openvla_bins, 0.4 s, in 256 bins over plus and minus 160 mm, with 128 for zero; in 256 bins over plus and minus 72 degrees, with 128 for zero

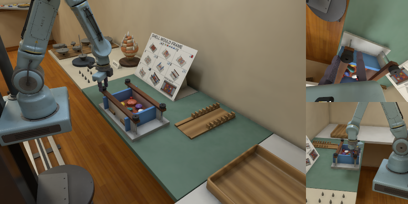R -246 -88 1118, -1 84 55, 33 -51 79, 42. Base. Camera 657, 0 -84 -55

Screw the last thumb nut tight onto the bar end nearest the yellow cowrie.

117 129 128 129 62 84 149 128 128 128
